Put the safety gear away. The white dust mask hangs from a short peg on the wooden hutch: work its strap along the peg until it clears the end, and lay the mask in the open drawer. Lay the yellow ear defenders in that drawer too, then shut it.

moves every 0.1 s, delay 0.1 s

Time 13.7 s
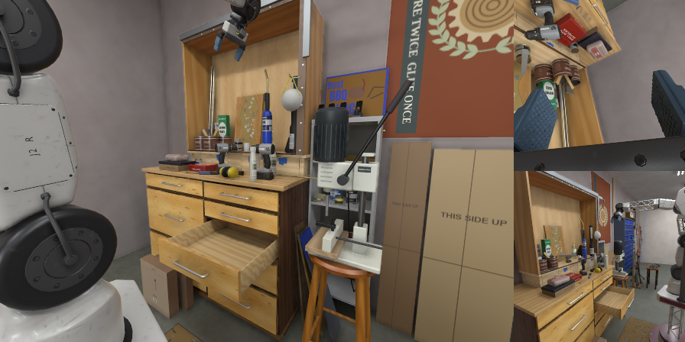C509 R464406498454581536425486436094e415378342

hold
R501501501500499499500
R503502502499498497500
R507505505499495494500
R511507508498492490500
R515509510497490487500
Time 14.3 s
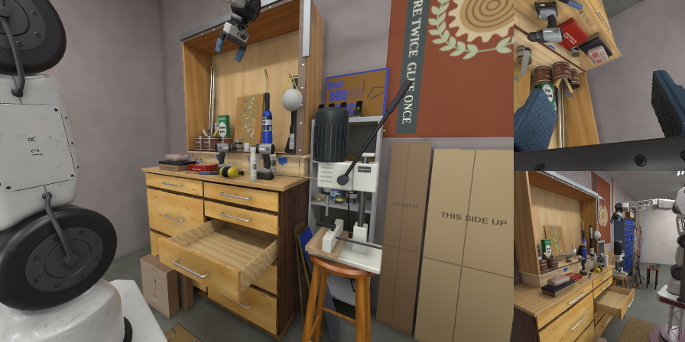C509 R467407500459585532428491431094e417378345

R517510512497489485500
R518510513497488485500
R517510513497488485500
R517511513497488484500
R518509512497488484500
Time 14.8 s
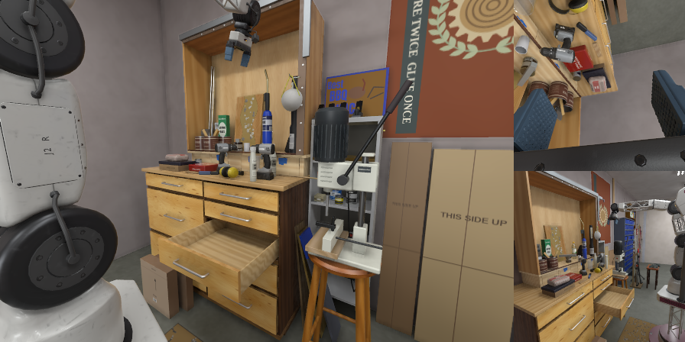C509 R476413507478595520444505417094e421379355

R519510513497488484500
R518510513497488484500
R517509513497487484500
R518510513497488485500
R519509513497488485500
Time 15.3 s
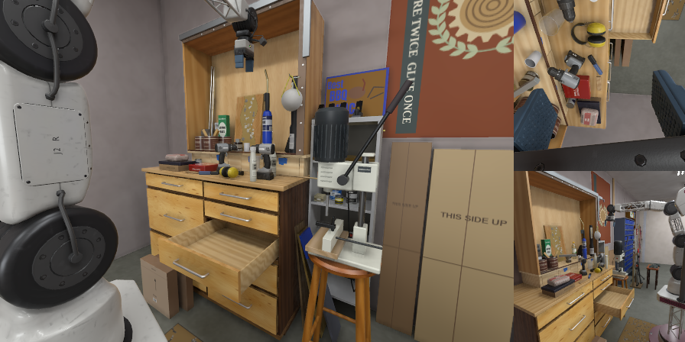C509 R485418513502599513467513407094e423380363

R518509513497488484500
R518509514497488484500
R518509514497488484500
R518509514497488484500
R518508514498488484500
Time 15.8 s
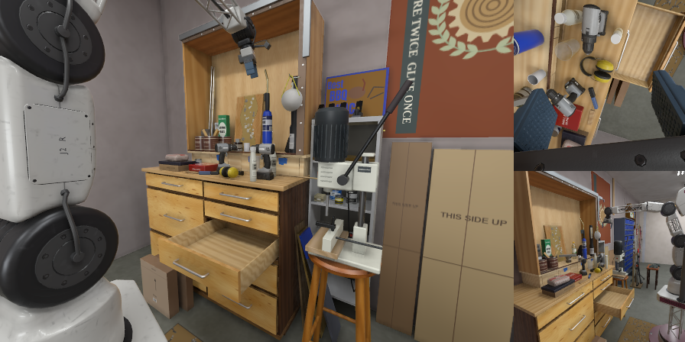C509 R495422521528595511492514401094e425382370

R518508514497488485500
R518508514497488485500
R518508514497488484500
R518508514497487484500
R517508514497488485500
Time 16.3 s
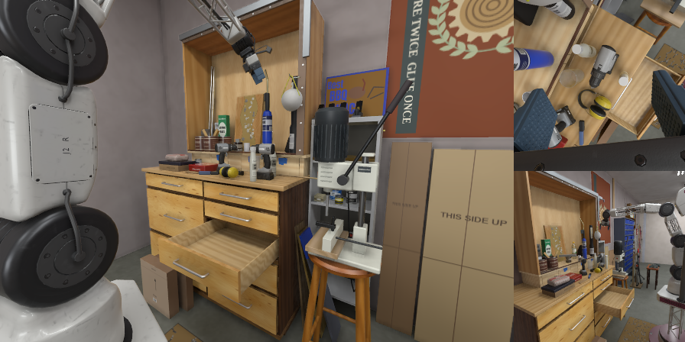C509 R505426528550585515518507402094e425383374

R517507514498488485500
R515506513498490486500
R512505511498491488500
R509504508499494492500
R506502504499496495500
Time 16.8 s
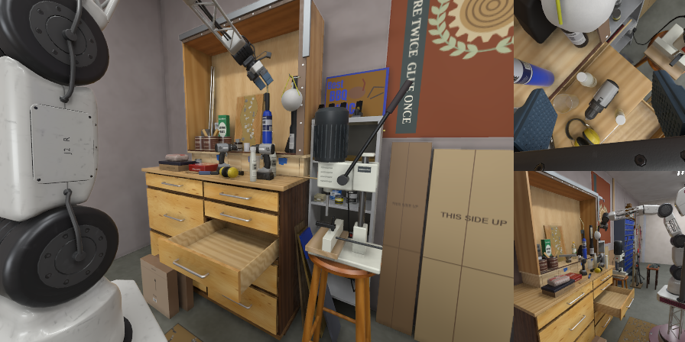C509 R512429534564573522535498406094e426385376

R503502502500498497500
hold
hold
R501500500500500500460
R502499501501500499460
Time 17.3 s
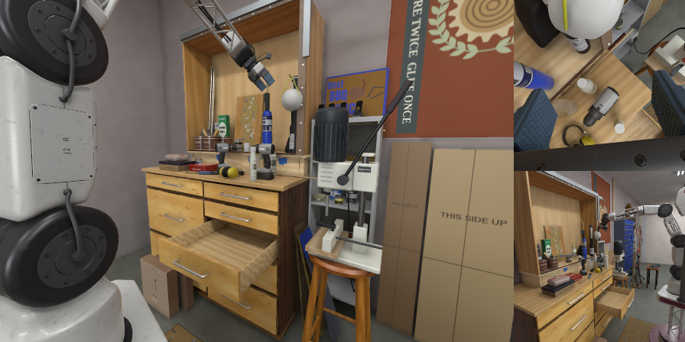C509 R512430535566571524537497407094e426385376

R505498503504500498460
R510496505508500495460
R515495507511500493460
R518493509514499491467
R519492510516499490500
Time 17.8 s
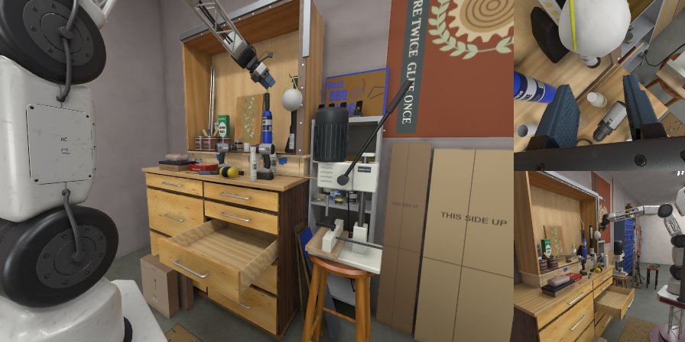C509 R518428538572560534537508407031e427385376

R520491510517500490500
R520492510517500490500
R519493509516499490500
R518492509515499490500
R516493508513499492500
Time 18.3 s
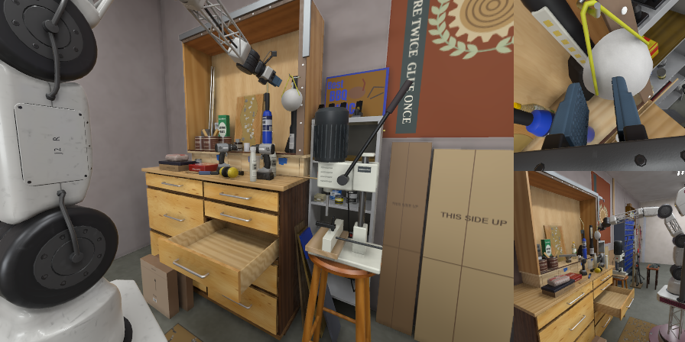C509 R528423543580535549541527413027e428387376

R515496509510500494500
R515499508507500495500
R516502509504500497500
R516502509
R515504509
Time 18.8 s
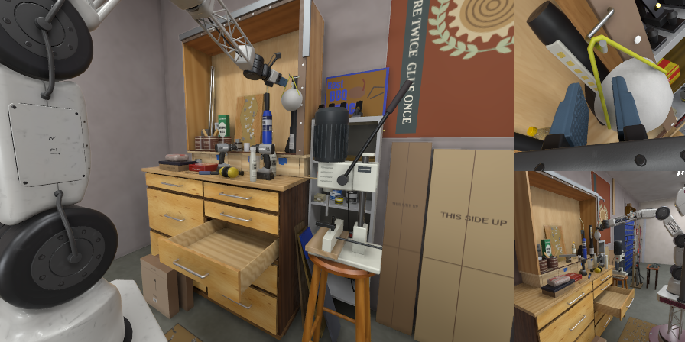C509 R537423548582524552543534416027e432391380

R512503507
R509502505
R505501503
hold
hold
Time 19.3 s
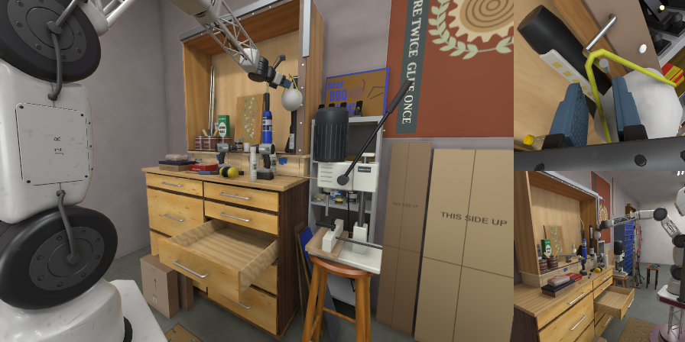C509 R541424550582524552543534417027e434392384

R500500500500500499474
hold
hold
hold
hold
hold
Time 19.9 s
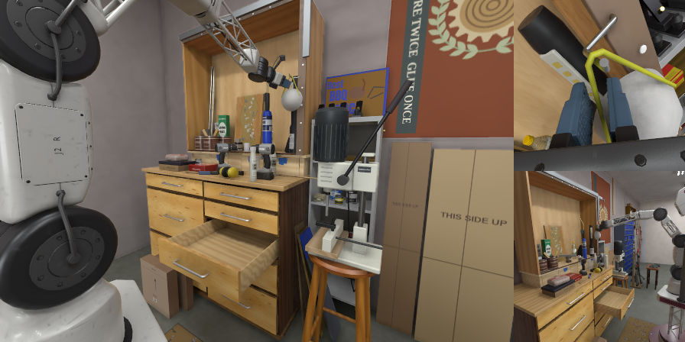C509 R541424550582523552543534417005e434392384

hold
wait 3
R499497499
R499493498
R498490496
R496491494
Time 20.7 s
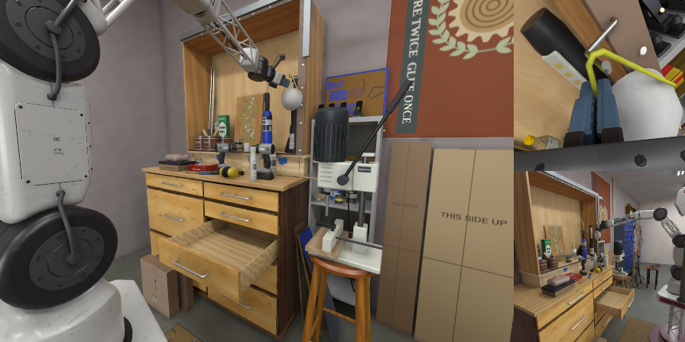C509 R540422550582523552543534417003e433392383

R494493491
R493496488
R491498485
R490500484
R488500482
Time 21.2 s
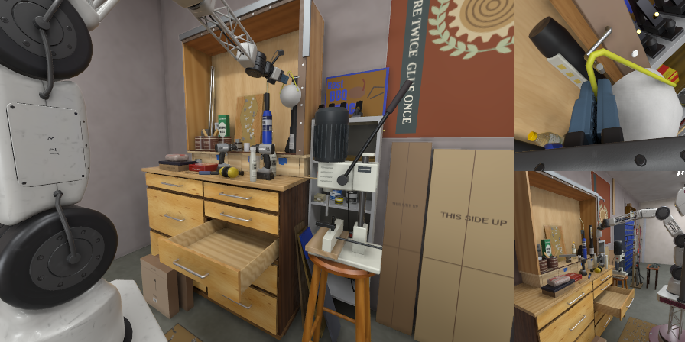C509 R537420544582523552544534417003e430390376

R488500480
R490500484
R493500490
R497501495
hold
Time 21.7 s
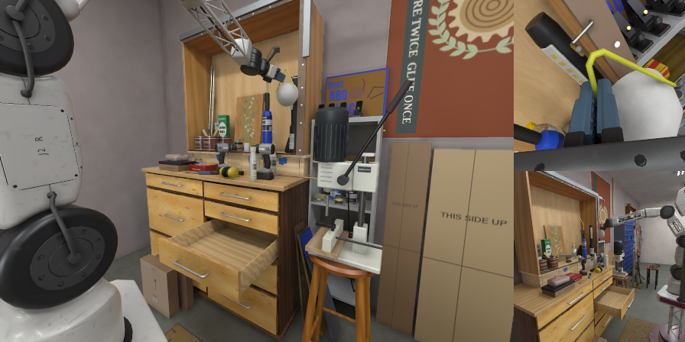C509 R532420536582523552543534417003e427388369

hold
hold
R496503496499499500500
R490507490496497500500
R482513481492495499500
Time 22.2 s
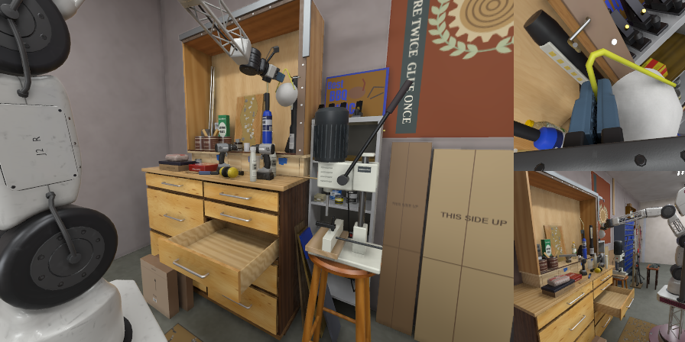C509 R530421534581524553545532417003e426388366

R475519473489492498500
R469524466487490497500e482488462
R466527463485490497500
R466530464484490497500
R467532465484489498500
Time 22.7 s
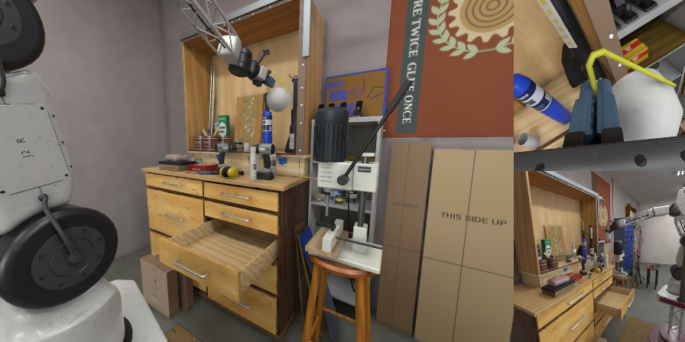C509 R514434517574533559560509420003e417383348

R468535466484489498500
R468538468484489497500
R469541471485489497500
R471543473485490497500
R473546476485490498500
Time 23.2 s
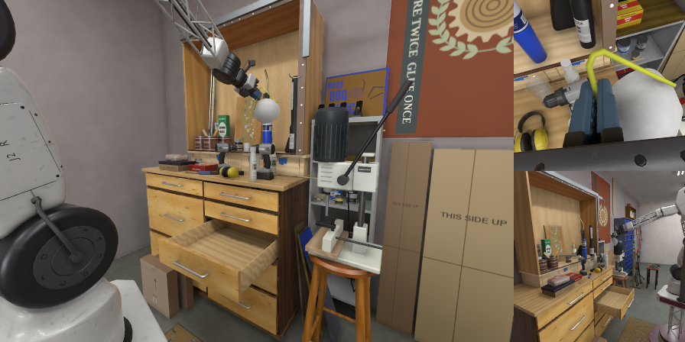C509 R498454501564546562574485434003e410381332

R474549479485490498500
R476551482485490497500
R479553485486491497500
R481555488487491498500
R482556491488491498500
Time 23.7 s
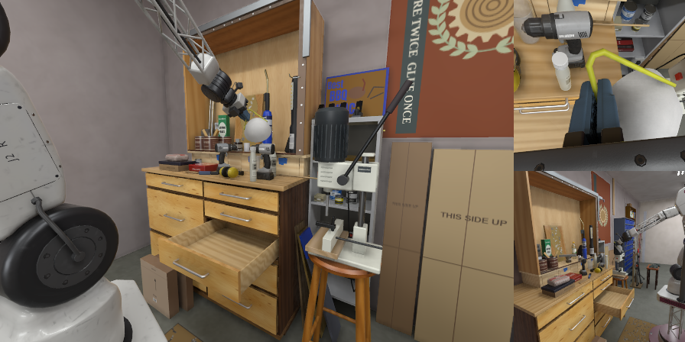C509 R486481492556558559582466454003e410381331

R484556494488492498500
R487556496489493498500e509501525
R489557498489493498500
R490558501490493498500
R491558503491493498500
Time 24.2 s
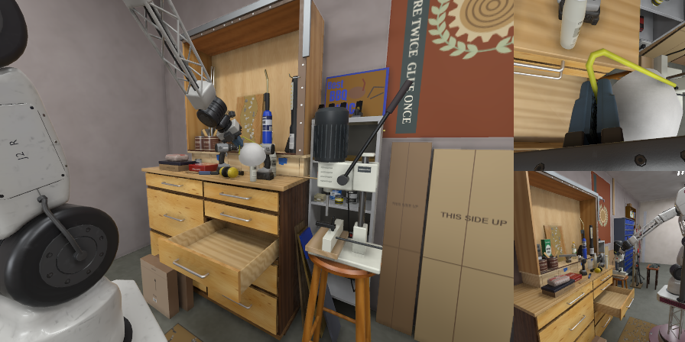C509 R479510490551567554586456474003e414383344

R491558503491493499500
R492558503490493499500
R492558503490494498500
R492557503491494498500e511515541
R491557503491493498500e511517542
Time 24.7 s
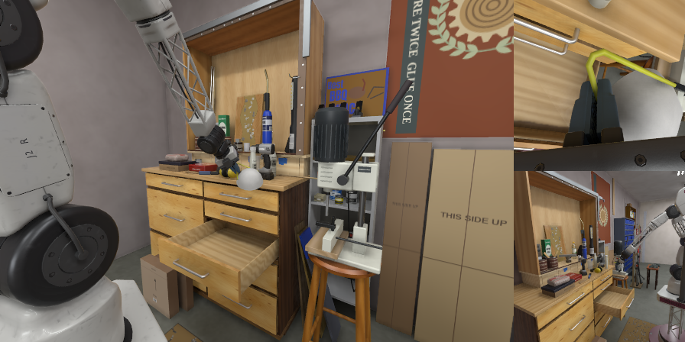C509 R475541492548574547586450492003e420391364

R491557502491493498500e511519542
R492558502491494498500
R492557503491494499500
R492558503491493499500
R492557503491493498500
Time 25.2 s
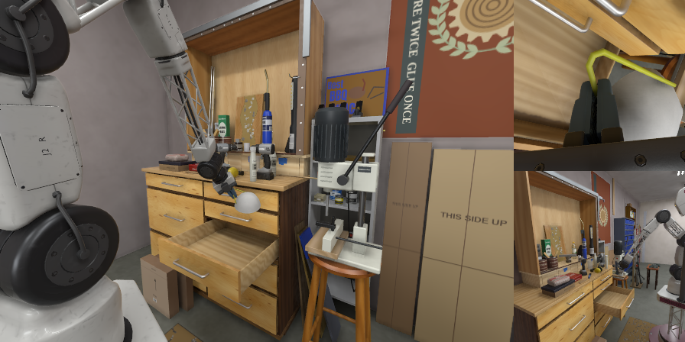C509 R471571493545580540584447511003e425402387

R492557502491494498500e509527547
R492557503491494498500
R492557503491493498500
R492557503491493498500
R492557503491494498500
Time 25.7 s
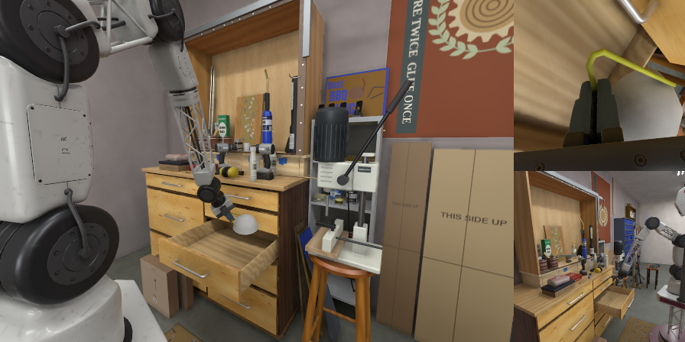C509 R467601494544584532580447530003e429419411

R494557505492495499500e507537548
R498556507493495499500e508539546
R503554512e509543540
R507552515498498499500
R508546514
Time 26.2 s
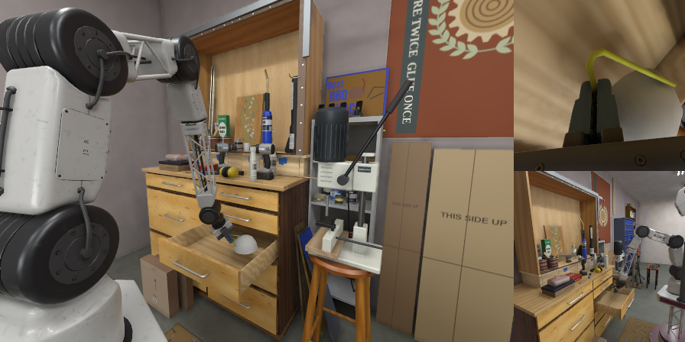C509 R467630499544586526576449540003e433440434

R506538510
R504528505
R501520502
R500514501
R500511500
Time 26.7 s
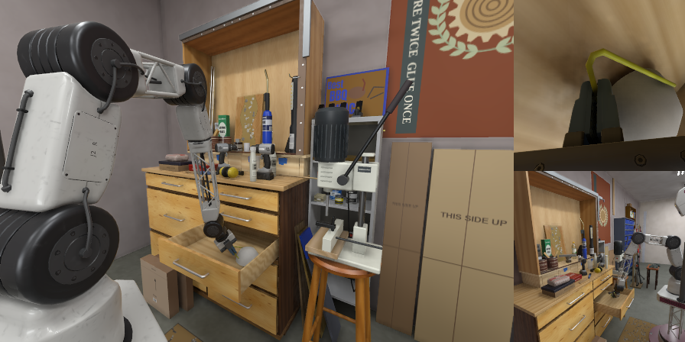C509 R468645502544586526576449541003e435453441

hold
R500502500
hold
hold
R500501500501500501522
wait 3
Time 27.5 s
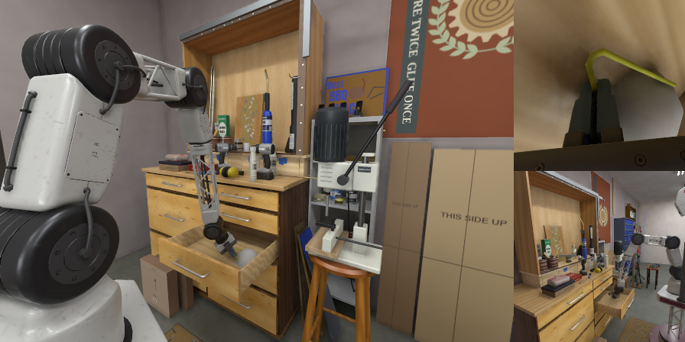C509 R468646502544586525576449542003e435454442

hold
hold
hold
hold
hold
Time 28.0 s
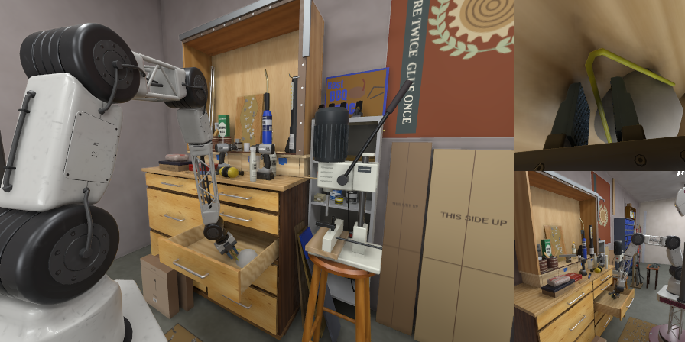C509 R468646502544586526576449541025e435455441

hold
R497494499
R494487497
R490479495
R488472493
R488464496e490467487
